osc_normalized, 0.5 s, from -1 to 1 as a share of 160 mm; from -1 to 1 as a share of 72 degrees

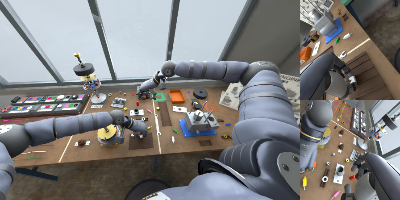R 520 -189 972, 0 0 -100, 56 83 0, 20, tips 17 22 106, 17 72 108, 6 43 74, -10 40 66, -21 39 60. L 397 -97 803, 0 0 -100, 27 96 0, 5, tips 15 -31 124, 16 -58 125, 6 -43 73, -10 -40 64, -21 -39 58. Base. Head -24 45. Camera 125 -33 1389, 65 -29 -71, -41 -91 0

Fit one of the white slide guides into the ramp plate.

[0.000, 0.000, 0.000, 0.000, 0.000, 0.000, 0.57, 0.000, 0.000, 0.000, 0.000, 0.000, 0.000, 0.000, 0.000, 0.000, 0.000, 0.000, 0.000, 0.000, 0.000, 0.000, 0.005, 0.004, 0.240, 0.000, 0.000, 0.000, 1.00, 0.008, -0.017, -0.002, 0.004, 0.016, -0.001, 0.001, -0.002, -0.027, 0.001, 0.000, -0.026, 0.002, -0.004, -0.016, 0.000, 0.000, 0.000, 0.000, 0.000]
